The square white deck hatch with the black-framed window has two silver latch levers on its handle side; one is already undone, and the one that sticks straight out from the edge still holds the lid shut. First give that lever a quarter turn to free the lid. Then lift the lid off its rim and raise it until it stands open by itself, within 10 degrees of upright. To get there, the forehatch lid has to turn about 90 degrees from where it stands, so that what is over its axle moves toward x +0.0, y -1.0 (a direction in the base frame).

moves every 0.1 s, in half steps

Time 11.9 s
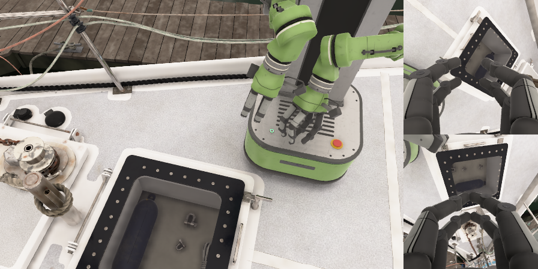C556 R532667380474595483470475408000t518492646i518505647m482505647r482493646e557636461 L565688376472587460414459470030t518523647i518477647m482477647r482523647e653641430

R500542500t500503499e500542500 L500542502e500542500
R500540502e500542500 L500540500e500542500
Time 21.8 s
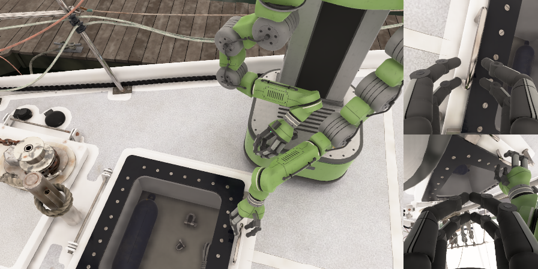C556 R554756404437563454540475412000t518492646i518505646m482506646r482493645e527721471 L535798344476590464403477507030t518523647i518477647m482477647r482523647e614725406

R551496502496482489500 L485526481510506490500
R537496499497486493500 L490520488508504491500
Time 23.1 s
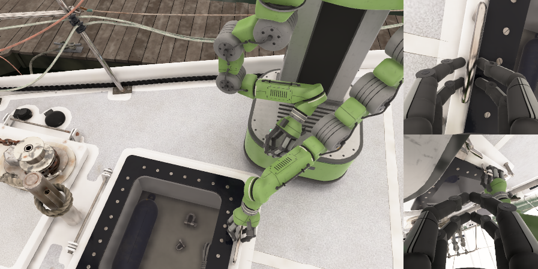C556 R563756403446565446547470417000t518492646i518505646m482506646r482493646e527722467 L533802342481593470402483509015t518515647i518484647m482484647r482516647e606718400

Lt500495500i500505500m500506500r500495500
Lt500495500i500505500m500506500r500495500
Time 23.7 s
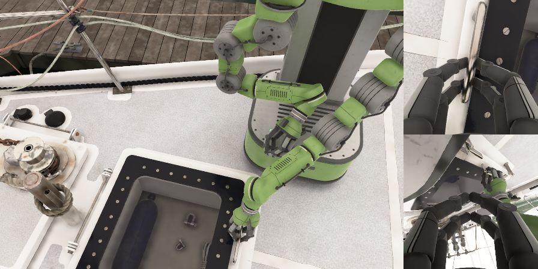C556 R563756403446565446547470417000t518492646i518505646m482506646r482493646e527722467 L533803342481593470402483509002t518510647i518493647m482494648r482507647e606718400

L500498500t500486494i500515491m500516490r500484491
R500500500 Li500514491
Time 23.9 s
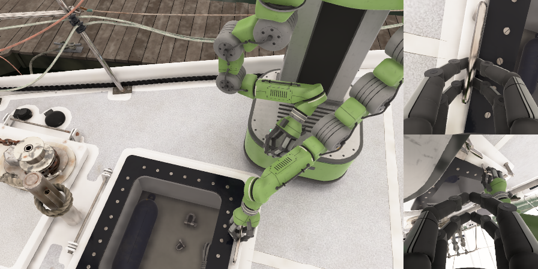C556 R563756403446565446547470417000t518492646i518505646m482506646r482493646e527722467 L533803342481593470402483509000t518508646i518495646m482495646r482506646e606718400

R494500497499498504500 L498490500502498500500t500487494i500516491m500517490r500483491
R489500492498496508500 L498478500502496502500t500485493i500519490m500520489r500480489
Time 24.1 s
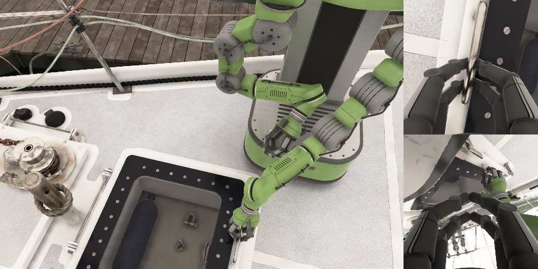C556 R563756403446565446547470417000t518492646i518505646m482506646r482493646e526723468 L532803342481593470402483509000t518507646i518495646m482495646r482506646e605718400

R488500489498494510500 L494460499501494504500t500483492i500522488m500523487r500477487
R488500488498494512500 L490438498499492504500t500480489i500526484m500526484r500474484
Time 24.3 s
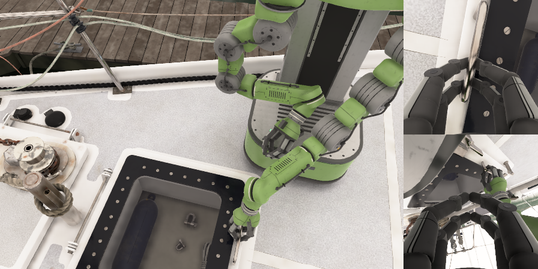C556 R561756402445562445550472418000t518492646i518505646m482506646r482493646e526723468 L533802342481594472402482507000t518508647i518494647m482495646r482505646e606718400

R488500488496494511500 L484408499497492506500t500477487i500530480m500529482r500472482
R490500488496496511500 L474378497492492509500t501473484i500534475m500533478r500470479
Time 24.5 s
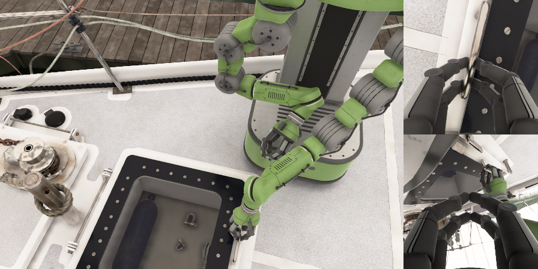C556 R559756400443560443553473420000t518492646i518505646m482506646r482493646e526723469 L532799343482595473402482504001t518509648i518492648m482494646r482504645e606719400

R492500488496496511500 L467360500489494512500
R494500489496498509500 L463356501489496512500m500533478
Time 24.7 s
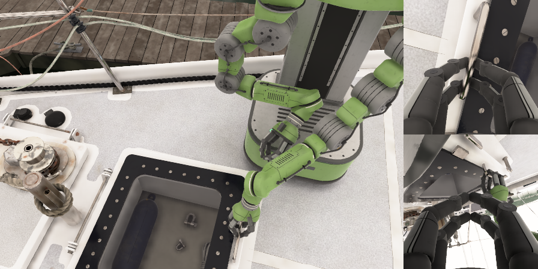C556 R558756399442557441555474421000t518492646i518505646m482506646r482493646e526724469 L531789343480594471402480502000t517508648i518492648m482494646r482504645e608719402

R496500489497498507500 L459352502489498512500r500471480
R496498489497500507500 L453352503488498512500
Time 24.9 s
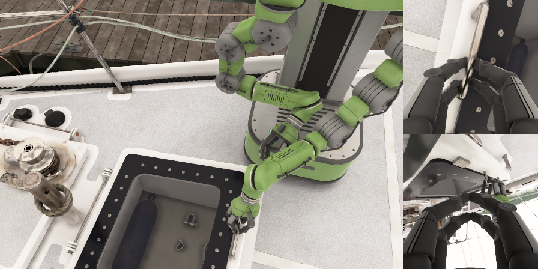C556 R558756397441554441556475421000t518492646i518505646m482506646r482493646e527724470 L529779343478593470402478502001t517507647i518491648m482494646r482504645e608718403

R496496489497500507500 L448352504488498512500
R494496491497502507500r500503499 L442352505489500512500
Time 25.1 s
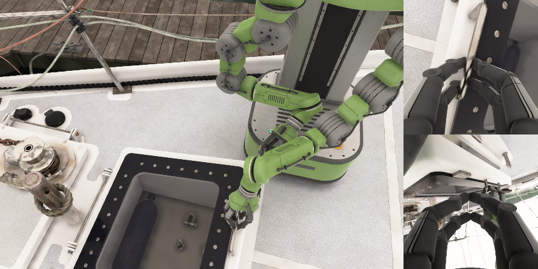C556 R557756396439552440557475421000t518492646i518505646m482506646r482493646e528725470 L526770344477592469403476502001t517505647i518489649m482493646r482503644e606716403

R491496492497504506500 L433352507489504512500
R488496489497506504500i500497499 L431354509489504512500
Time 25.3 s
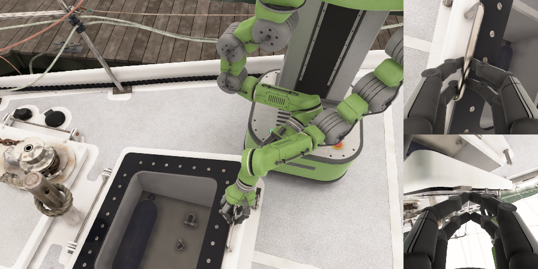C556 R556756395438551440556476421000t518492646i518505646m482506646r482493646e529725470 L521760345474591468404474503000t518502645i518487649m482490647r482499642e604713403

R486496487500510502500 L429356511490504510500t501482488i500540474r500476484
R485498485500512502500 L426360512490506510500
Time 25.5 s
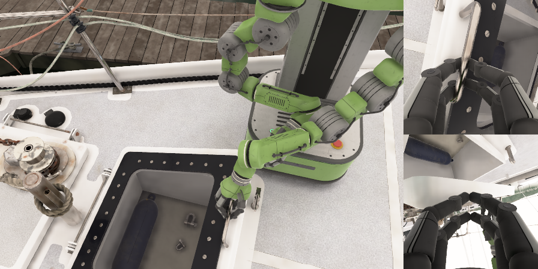C556 R555756394435550442554476419000t518492646i518505646m482506646r482493646e530726471 L516750346472590468404472505000t518498643i518487649m482489647r482498642e600709402

R483498480502514500500i500497498 L422364513490508508500
R482496476502516500500 L424372514491508506500
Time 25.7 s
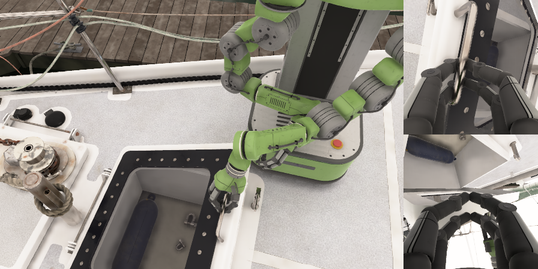C556 R553756392433550445551476417000t518492646i518505646m482506646r482493646e533726471 L512743347470589467405470507000t518496642i518487649m482489647r482498642e596704402

R478496475502518498500 L426382514491506504500t501489492m500539476r500478485
R476496475502518498500 L434396514491506504500
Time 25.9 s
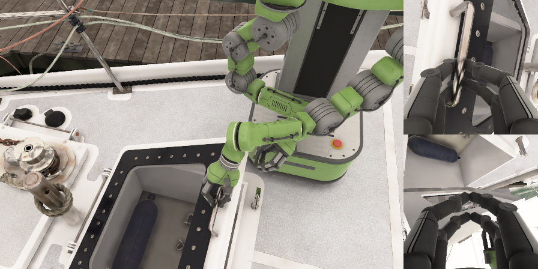C556 R551755390430551450545477414000t518492646i518505646m482506646r482493646e538728471 L506734348468589467405469509000t518495641i518486648m482489647r482498642e591698401

R474496475502518498500 L442410513491506502500
R470494474502518498500t500502499 L449424512494506501500
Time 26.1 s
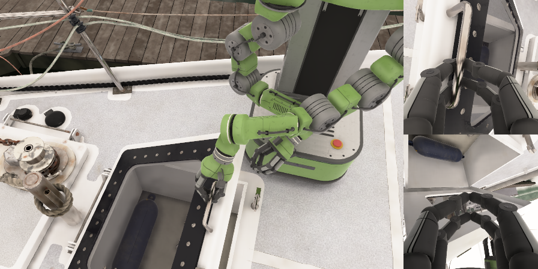C556 R547755387427552456538478410000t518492646i518505646m482506646r482493646e542729470 L500726349467588465406469512000t518494640i518486648m482489647r482498642e588694401

R468492475502518498500 L457436510
R466492475502518498500i500496499 L466446508496504499500i500540475
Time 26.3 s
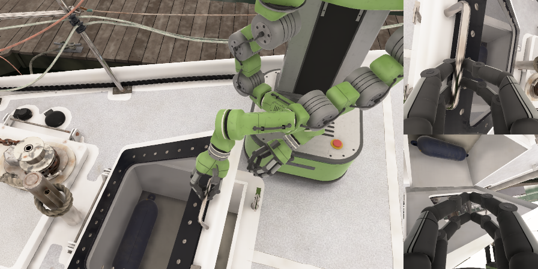C556 R545755385425553461533479408000t518492646i518505646m482506646r482493646e545729469 L497723350467588466406469513000t519494640i518487648m482489647r482498642e585690401

R466492477502518498500 L476458506
R464490477500518500500t500502499 L481464504498504500500
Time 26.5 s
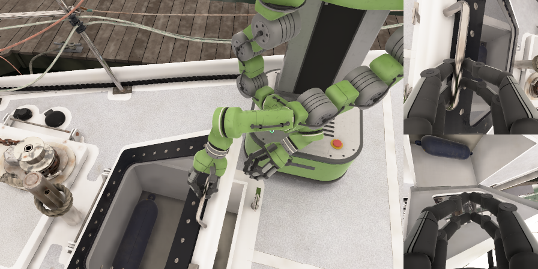C556 R540754382422554468525480405000t518492646i518505646m482506646r482493646e548730467 L496721350467588466406470514000t519494640i518487648m482489647r482498642e584688401

R463486479500518502500 L485466505498502500500
R461484480500516502500
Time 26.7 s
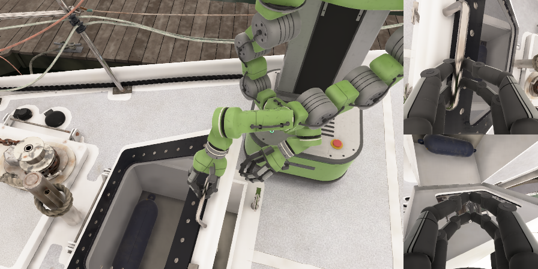C556 R536753379420554473519480404000t518492646i518505646m482506646r482493646e551730464 L496721350467588467406470514000t519494640i518487648m482489647r482498642e584687401

R461484482500516502500 L485468503498500500500
R463480483499516504500 Lt500496497i500532482m500531483r500486491
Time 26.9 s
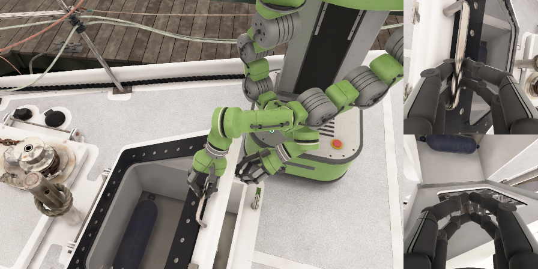C556 R532752377418553477514480403000t518492646i518505646m482506646r482493646e553731461 L496721350467589467405470513000t519494640i518487648m482489647r482498642e584687401

R463476483499514506500 L485466505500500502500t500503501i500523490m500521491r500495497
R460472484499512506500 Lt500509503i500512495m500511496r500504501
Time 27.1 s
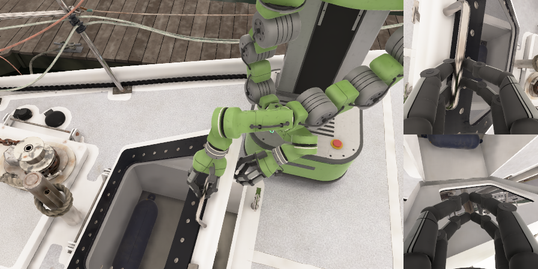C556 R528750376416552482509480402000t518492646i518505646m482506646r482493646e555731458 L496721350467589467406470513000t518496641i518486648m482488647r482498642e584687400

R459464490499512506500 L485468503500500502500t500510504i500510497m500508498r500507503
R464460495497510506500 Lt500507503m500509497
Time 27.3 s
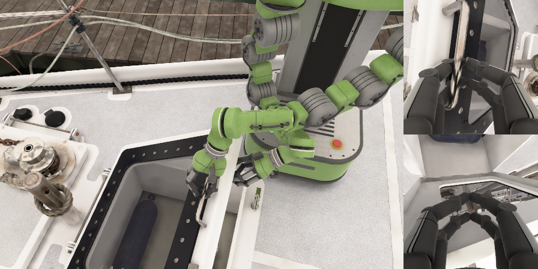C556 R524747375415551485506480402000t518492646i518505646m482506646r482493646e556730456 L495720350467589468406469513000t518500642i518485649m482487648r482500642e584687400

R478472498497506506500 Lt500495498i500525490m500524490r500493496
Lt500484491i500538480m500537480r500478486
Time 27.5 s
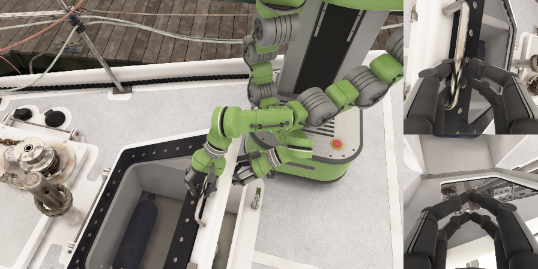C556 R521744374413548487503480402000t518492646i518505646m482505646r482492646e556730455 L495719350466588468406468513002t518504644i518486648m482488647r482503644e583686400

L493478503t500481489i500541475m500538477r500474482
Rr500504498 Lt500488493i500534480m500532481r500479486
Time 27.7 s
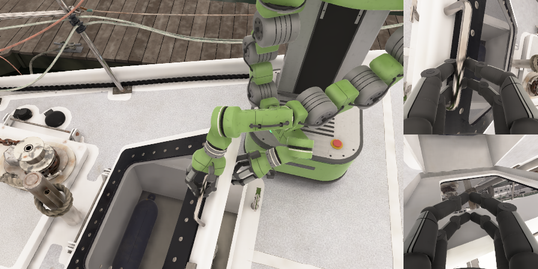C556 R521744374413548487503480402000t518492646i518505646m482505646r482492646e556730455 L495719350467589468406469512000t518498641i518489647m482491646r482501642e583686400

R496490499 Lt500494496i500528484m500526485r500485490
R489480502500502500500 L493476503500500500500t500502499i500519490m500516491r500494495
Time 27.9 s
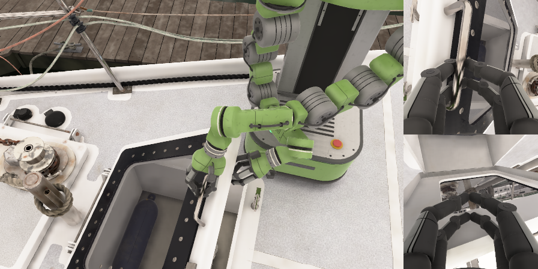C556 R521744374413547487503480402000t518492646i518505646m482505646r482492646e556730455 L495719350467589468406469512000t518497641i518489647m482491646r482500642e583686400

R481470502499504504500 L493474503502500502500t500517503i500501497m500497498r500512502
R481470502499506506500 L497476504501500504500t500525504i500487500m500483501r500524504
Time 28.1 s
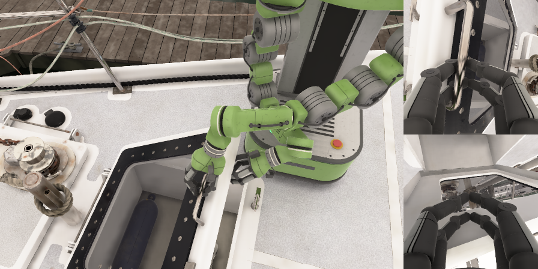C556 R520742375412546488503481402000t518492646i518505646m482505646r482492646e556730455 L494718351466589469406468512000t518503642i518490646m482492645r482504642e583685400

R485476503499506504500 L504480503501500504500t500523504i500483501m500480502r500523504
R489480502500504502500 L510484502502500502500t500513502i500485501m500485502
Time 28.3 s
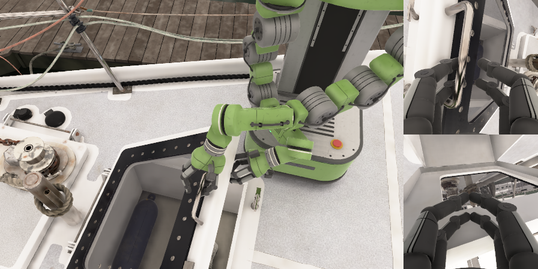C556 R519741375411545490502481402000t518492646i518505646m482505646r482492646e556730454 L494716351465588469406467512019t518517645i518483647m482484646r482516645e583685400

R490480500500504502500 L510488502504500503500t500504501i500493500m500494501r500506501
R490482500502504502500r500503499 L512486502504500503500i500499500m500499500
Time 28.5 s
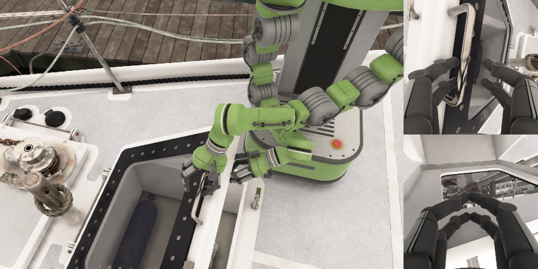C556 R519741375410543491502483401000t518492646i518505646m482505646r482492646e556730454 L495715351464588470407466511035t518525646i518474647m482475647r482525646e584685399

R489480502502504502500 L513482505503500505500t500499501i500503500m500501500r500499501
R489478502502504502500 L519478506501500504500
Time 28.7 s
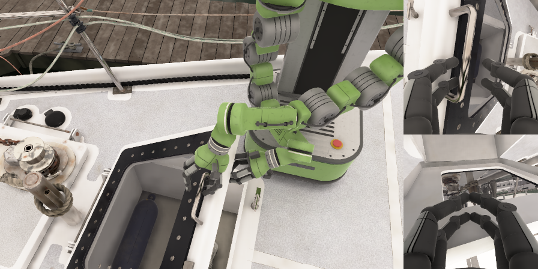C556 R518741375409541493501485401000t518492646i518505646m482505646r482492646e556730453 L496713351462588471407464511035t518525646i518474647m482474647r482526646e585686399

R487476502501504504500 L523472507501500504500t500499500
R485474503501504504500 L527468505503500505500m500501500r500499500
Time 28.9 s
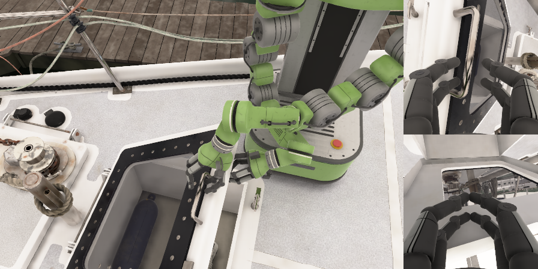C556 R517740376408538494501487401000t518492646i518505646m482505646r482492646e556730453 L498711352461588472408462511032t518524647i518476647m482475647r482525647e587687399

R483470503503504505500 L532466504m500501500
R481466504503506507500r500504499 L538466491504500503500m500501500r500499500
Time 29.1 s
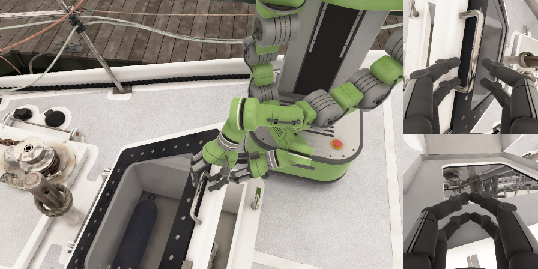C556 R516739376407535496500489401000t518492646i518505646m482506646r482492646e557730452 L501708352459587473409461510032t518524646i518476647m482475647r482525647e588688399

R478460506503506507500 L545466476502498502500i500501500m500501500
R472452507503508507500 L553466459m500501500r500499500
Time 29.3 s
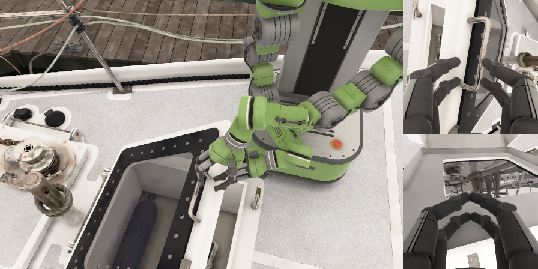C556 R515737377405531499498490400000t518492646i518505646m482506646r482493646e557730452 L506705350459587473409460510032t518524646i518476647m482476647r482524647e591688398

R468446506503508507500 L556466454500496502500
R464438509501510504500 L559464448500494502500
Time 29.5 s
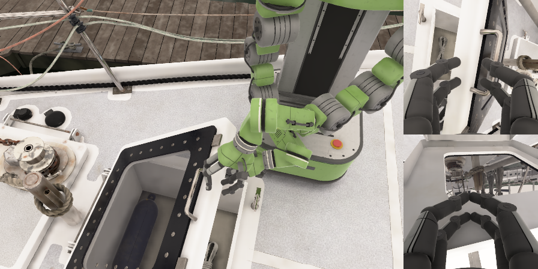C556 R512734378404528502496492400000t518492646i518505646m482506646r482493646e557729451 L511701345458587473409459509031t518524646i518477647m482476647r482524647e593688395

R459432510502510502500 L559468446500494500500
R457430510500510498500 L562468443498494498500
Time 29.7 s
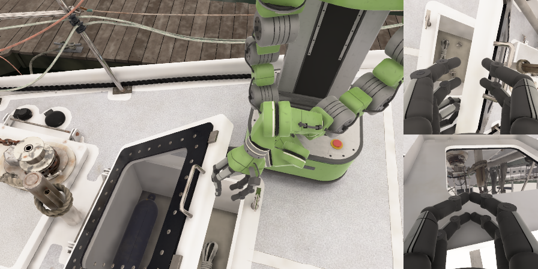C556 R508729379403525505493493400000t518492646i518505646m482506646r482493646e557729450 L517698339458586472409459507031t518524646i518477647m482476647r482524647e596687392

R459432510499512494500 L564470443498494498500
R451422513496512487500 L564470445498494500500
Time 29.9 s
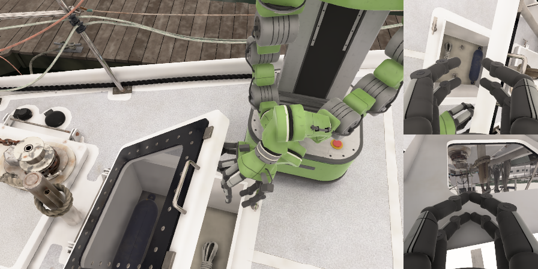C556 R505724380404526508490494401000t518492646i518505646m482506646r482492646e557728449 L524695333460587470409459505031t518524646i518477647m482476647r482524647e598686389

R438410516494514480500 L563474447498494500500
R427400518492514478500 L563474449498494500500
